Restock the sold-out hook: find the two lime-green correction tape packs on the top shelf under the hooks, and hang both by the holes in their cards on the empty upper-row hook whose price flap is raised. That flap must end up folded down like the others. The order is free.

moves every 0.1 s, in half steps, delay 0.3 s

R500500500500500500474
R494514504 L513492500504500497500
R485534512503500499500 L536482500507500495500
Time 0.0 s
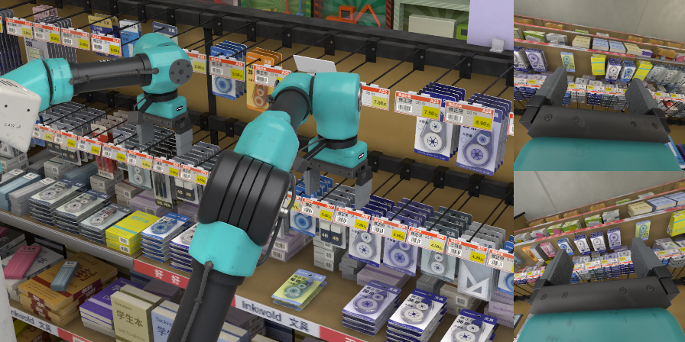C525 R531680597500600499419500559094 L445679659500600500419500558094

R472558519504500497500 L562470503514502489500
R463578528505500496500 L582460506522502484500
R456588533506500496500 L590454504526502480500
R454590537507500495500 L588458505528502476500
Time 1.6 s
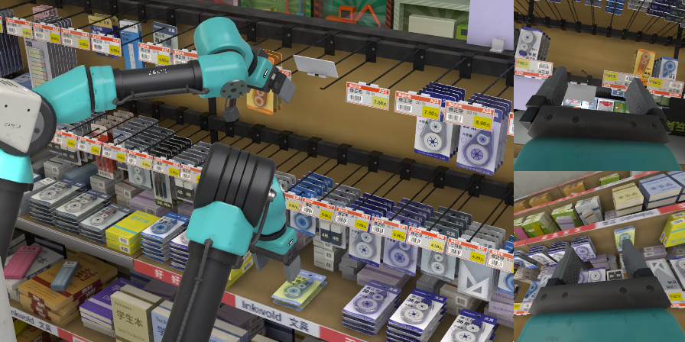C525 R503741630515597519420501559068 L503648662549565558423501563094

R508572585511500492500 L534482500508502493500
R516568587511500492500 L513492500
R525562587510500494500
R533560589510500494500
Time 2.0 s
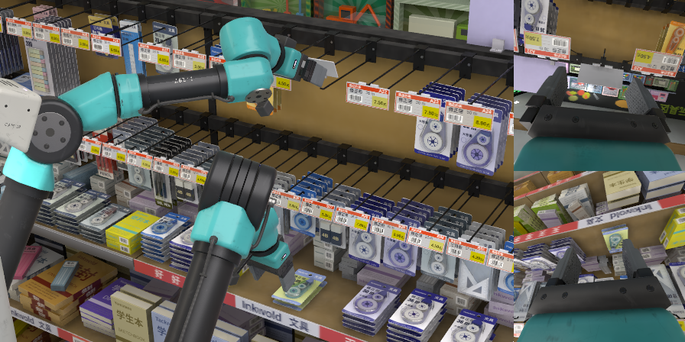C525 R502758647520594526420501560068 L518640662556551565424500565094

R540556588510500494500
R544548581507502495500
R540540570506500496500
R531526550505500496500
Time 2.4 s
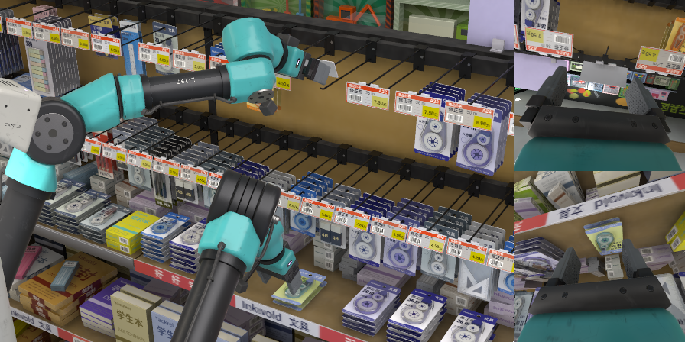C525 R507772666524592532420500560068 L519639662556550566424500565094

R521514529
R511504514
hold
hold
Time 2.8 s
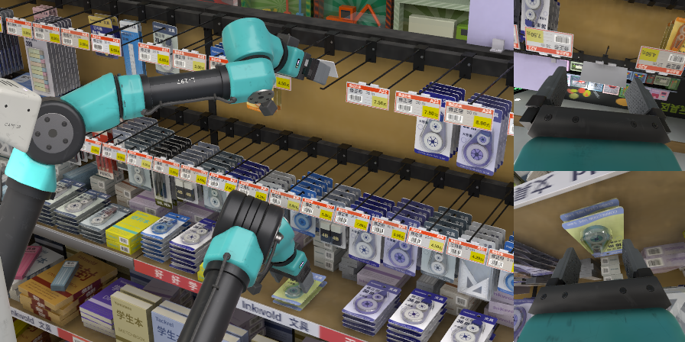C525 R514780678527590535420500560068 L519639662556550566424500565094

R500498500502500501500
hold
R503502499500500500497
R501508498
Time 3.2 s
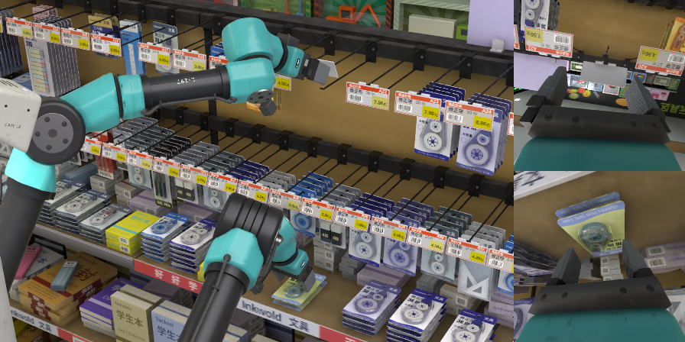C525 R515780679527590535420500560068 L519639662556550566424500565094

R501514498500500500497
R500516496
R502514496
R501510498
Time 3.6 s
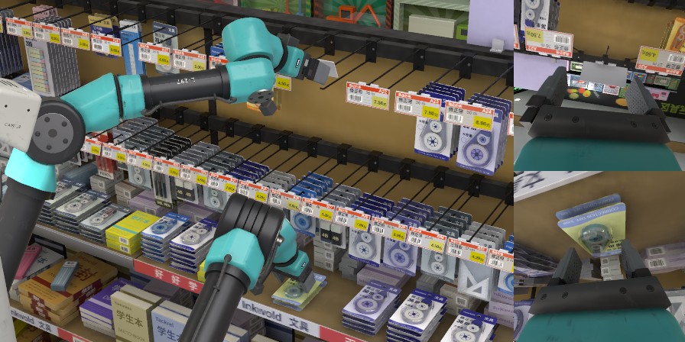C525 R515781679527589536420500560062 L519639662556550566424500565094

R500508500
hold
hold
R500500500500500500478
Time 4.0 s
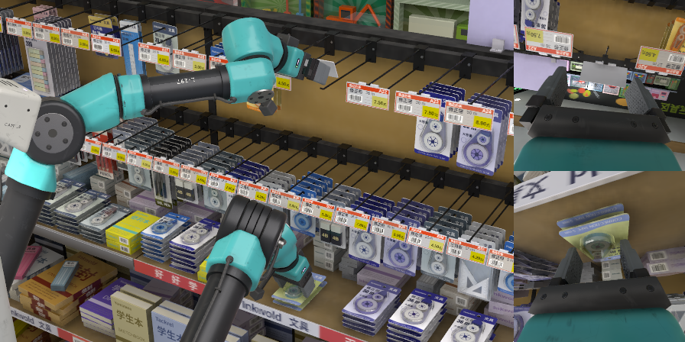C525 R515784679527589536420500560062 L519639662556550566424500565094

hold
hold
hold
hold
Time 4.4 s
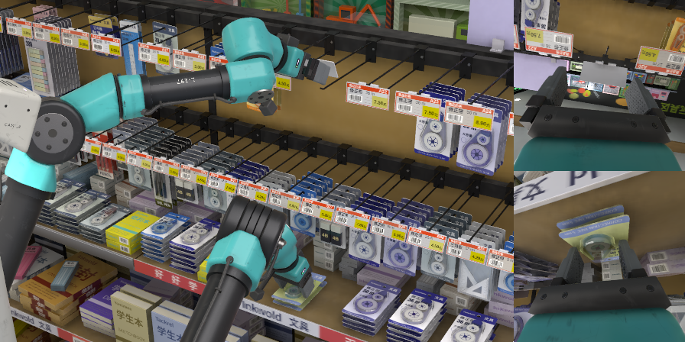C525 R515784679527589536420500560054 L519639662556550566424500565094

hold
R500498500
R499488497
R496476494
R489464483
R482464477
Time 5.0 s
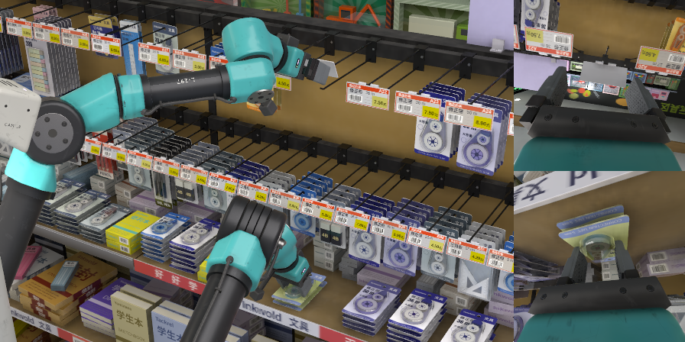C525 R515784679527590536420500560046 L519639662556550566424500565094

R488476485
hold
hold
R499500497
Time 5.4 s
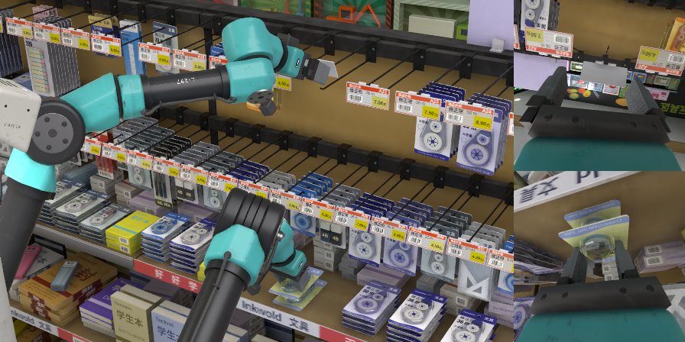C525 R513777676527589536420500560046 L519639662556550566424500565094

R489494481
R479486462501500498500
R468472445506500496500
R461460432512502495500
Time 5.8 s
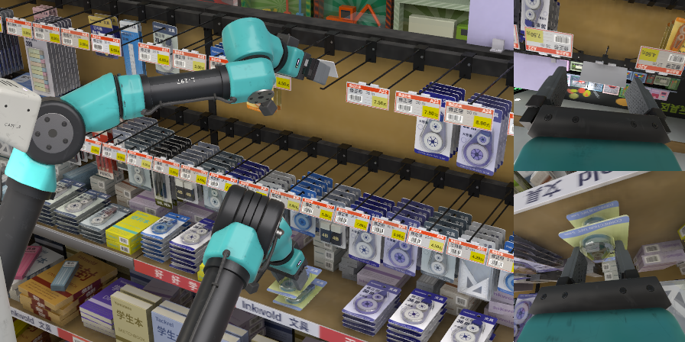C525 R512777675527590536420500560046 L519639662556550566424500565094

R462446429516502490500
R468438436520502488500
R474426446526504484500
R482422457529504483500
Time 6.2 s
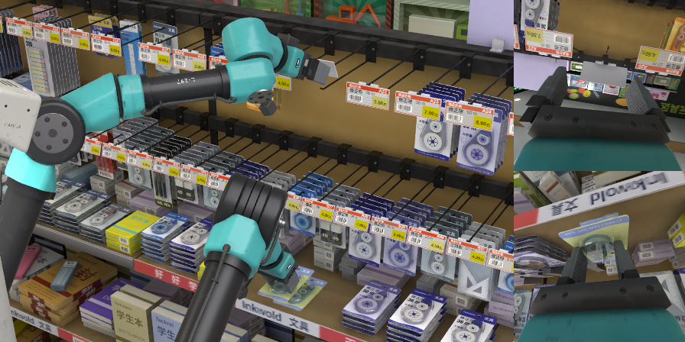C525 R506771664530587540421499561046 L519639662556550566424500565094

R487420464532504482500
R493422474532504482500
R498424483530504482500
R502426488530504482500
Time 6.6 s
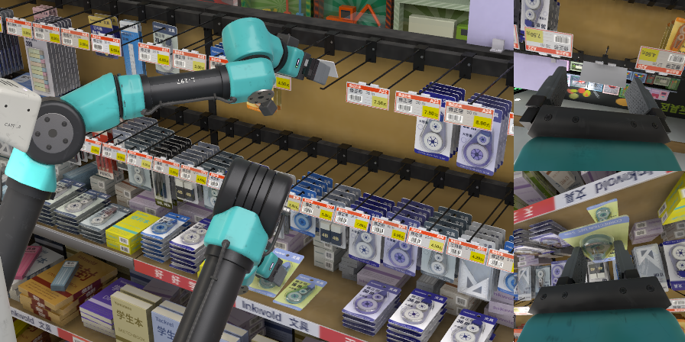C525 R500755652540574553422497562046 L519639662556550566424500565094

R506426492531504480500
R508426497531504480500
R510426503532504482500
R513422505532504482500
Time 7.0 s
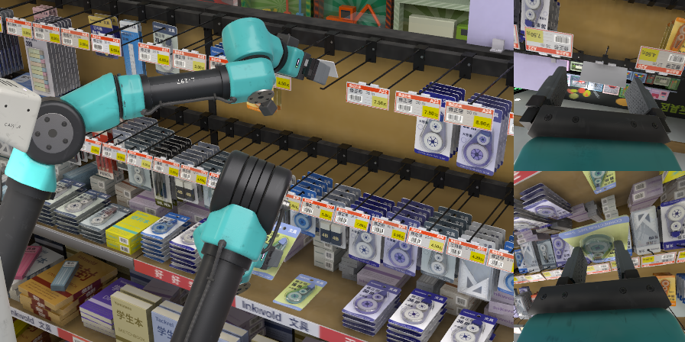C525 R499739647551554567423494564046 L519639662556550566424500565094

R516420508530504482500
R519416512531504480500
R523410516531504480500
R525406522530504482500
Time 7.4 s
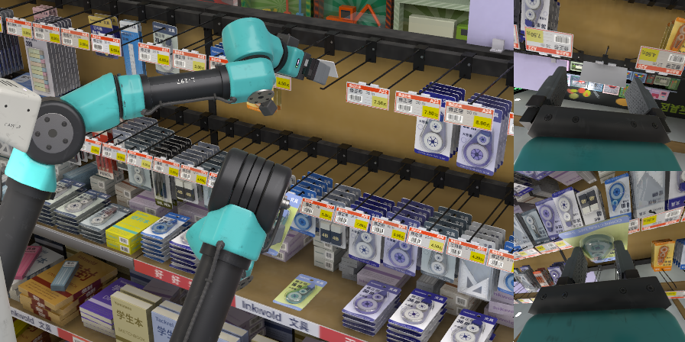C525 R501722647559530575424490564046 L519639662556550566424500565094

R529402526529504483500
R532402530526504484500
R535404536523502487500
R535412541517502489500
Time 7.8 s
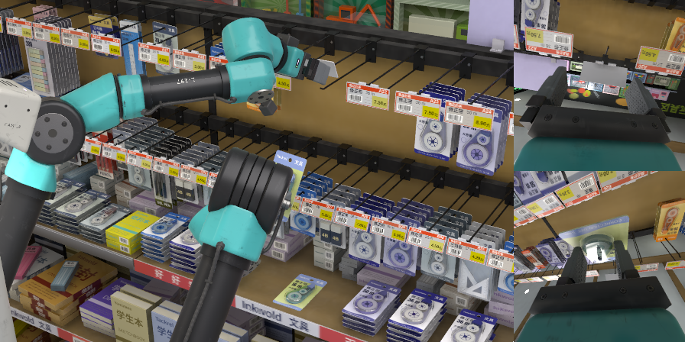C525 R505703651564504577424486564046 L519639662556550566424500565094

R538422544511502492500
R538434549
R532456543
R523476534
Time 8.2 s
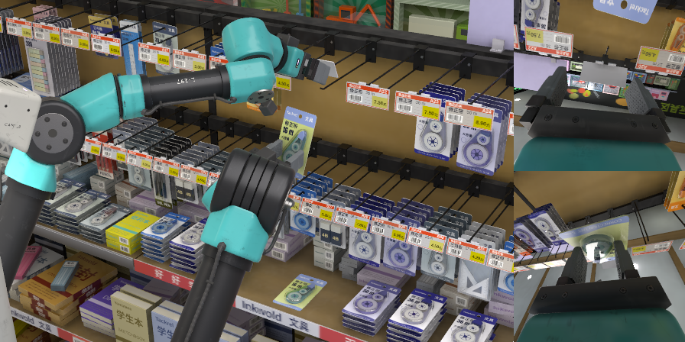C525 R513682659565485575424484563046 L519639662556550566424500565094

R512492520
hold
R500500500
hold
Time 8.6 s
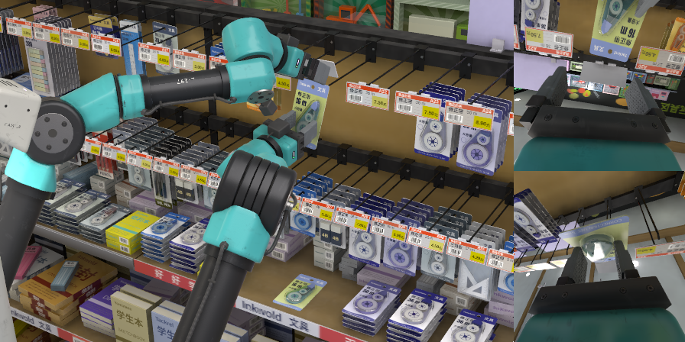C525 R520672668565482574424483563046 L519639662556550566424500565094

R502502501
R507508504
R513512509
R515514514
R512512515
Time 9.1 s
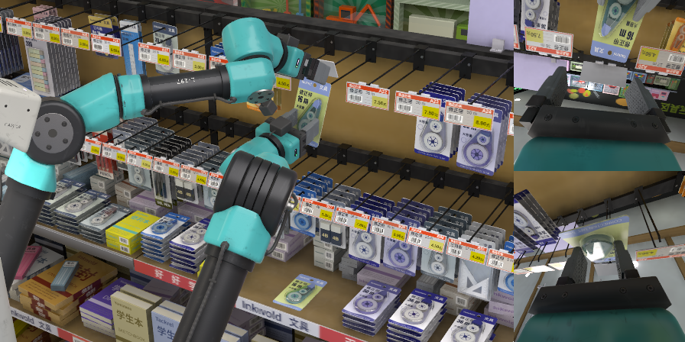C525 R521672669565482574424483563046 L519639662556550566424500565094

R511508514
R509506514
R509506514
R509506514
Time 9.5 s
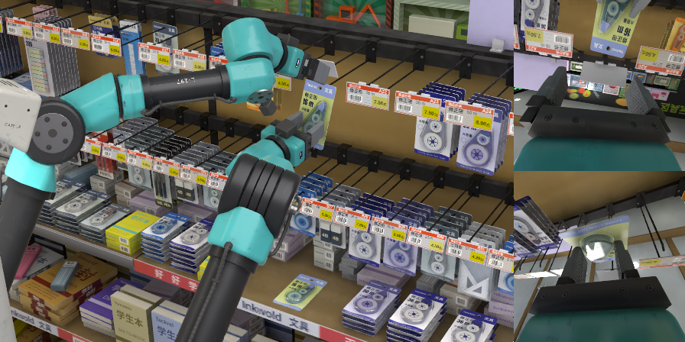C525 R524675672565482574424483563046 L519639662556550566424500565094

R505504507
hold
hold
hold
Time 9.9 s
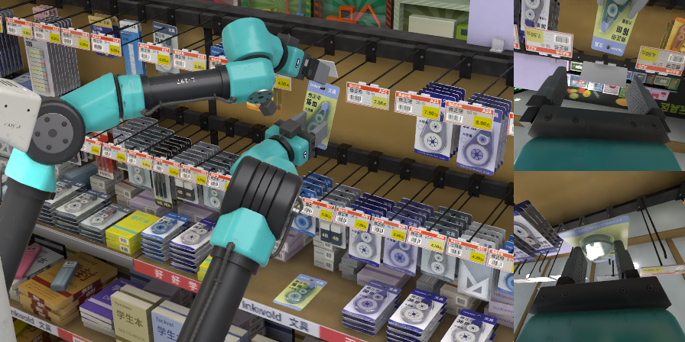C525 R526676675565482574424483563046 L519639662556550566424500565094

R507500513
R516500526503500499500
R521502533504500497500
R521502533506500496500
R521502533507500495500
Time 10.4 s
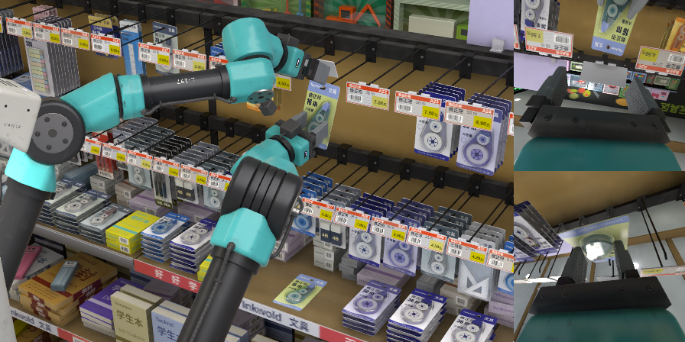C525 R526676676565482574424483563046 L519639662556550566424500565094

R522504532
R517504524504498497500
R510502516503498499522
hold
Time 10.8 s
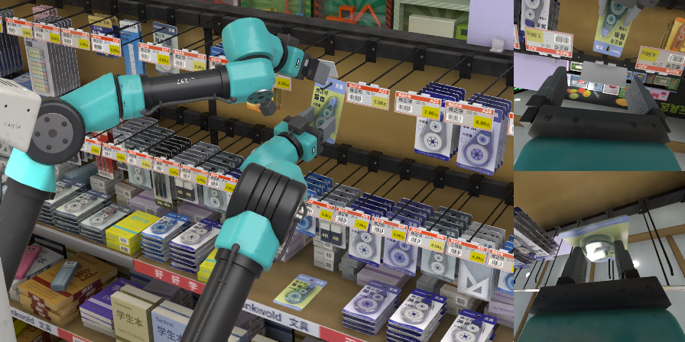C525 R531676683565478573424483562046 L519639662556550566424500565094

R502500501
hold
hold
hold
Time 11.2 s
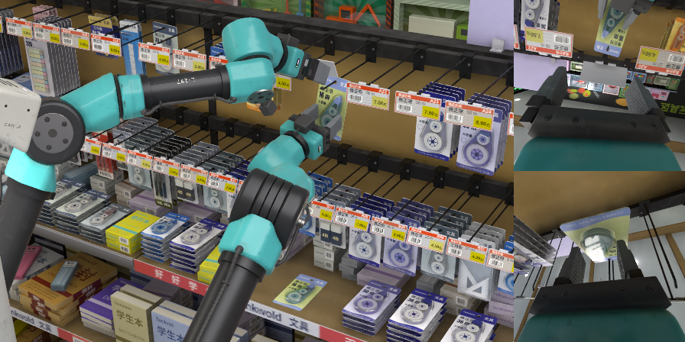C525 R534677687564476573423483561057 L519639662556550566424500565094

hold
hold
hold
hold
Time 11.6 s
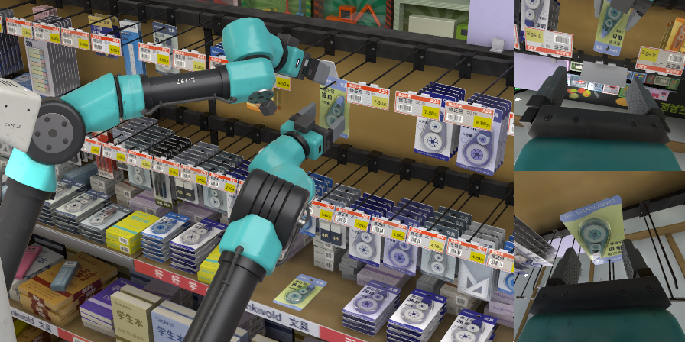C525 R534677687564476573423483561068 L519639662556550566424500565094

hold
hold
hold
hold
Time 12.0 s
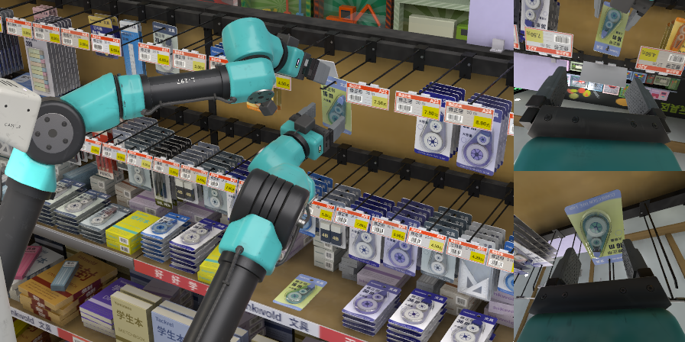C525 R534677687564476573423483561068 L519639662556550566424500565094

hold
R488502480
R472506459
R458512438496500503500
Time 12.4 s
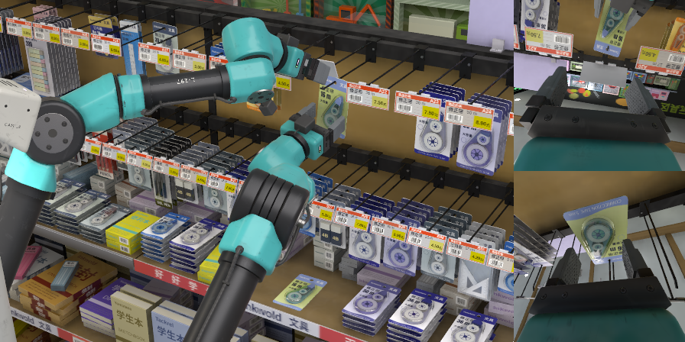C525 R534677687564476573423483561068 L519639662556550566424500565094

R451526430490500506500
R445538424484498510500
R446554430477498513500
R452566439471498517500
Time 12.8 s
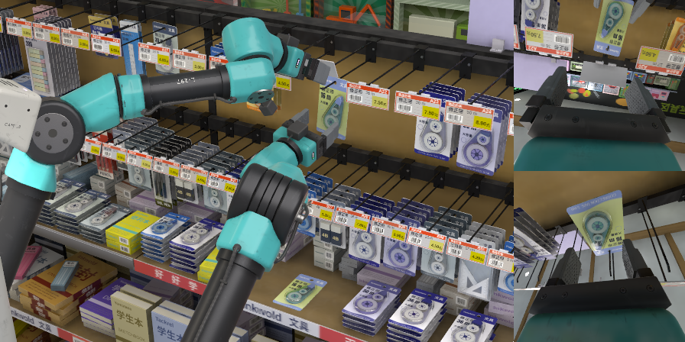C525 R528679679564477574423483561068 L519639662556550566424500565094

R455578448468496519500
R460584459468496519500
R467586467468496519500
R473584477469496520500
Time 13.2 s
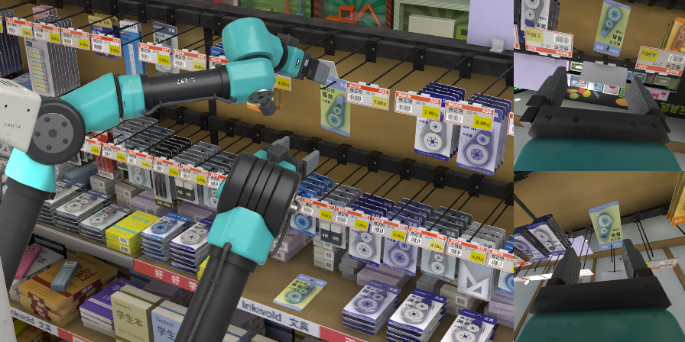C525 R517689664564495577423486563068 L519639662556550566424500565094

R475586483469496520500
R480586490468496519500
R483588494468496519500
R487588500468496519500
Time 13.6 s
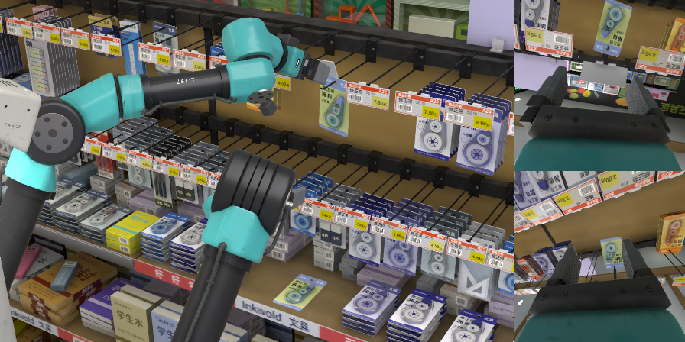C525 R509708656560522577423489563068 L519639662556550566424500565094

R487588503468496519500
R492586507470498518500
R495590511469498520500
R499592515468496519500
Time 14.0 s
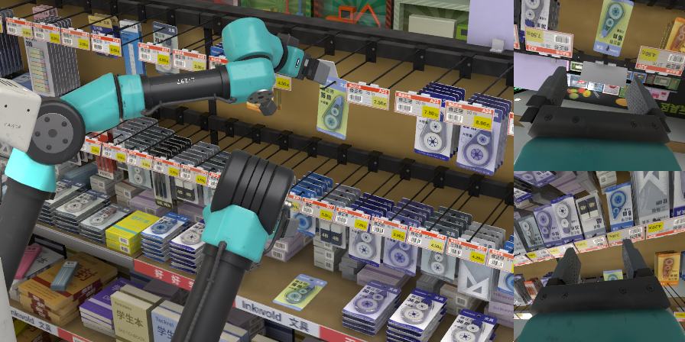C525 R506727655553548570423493563068 L519639662556550566424500565094

R502592521468496518500
R505596530470496518500
R509594534470496518500
R516592542474496516500
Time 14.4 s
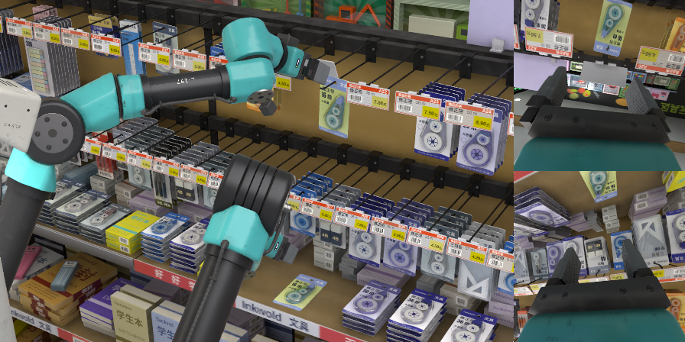C525 R504746657543570557422496562068 L519639662556550566424500565094

R522586549477498513500
R528578555485500508500
R530562556494500504500
R529544549
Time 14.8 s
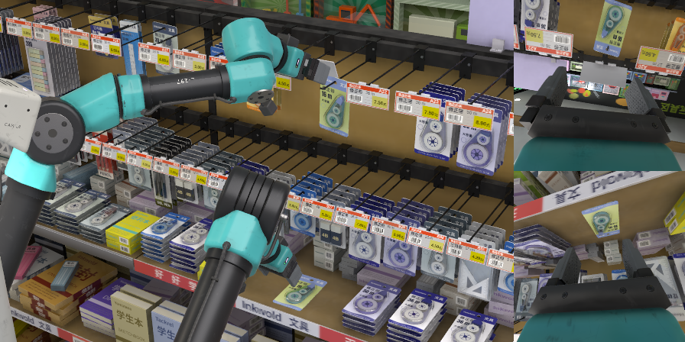C525 R507767664530586542420499560068 L519639662556550566424500565094

R522526536
R513510518
R506502505
hold
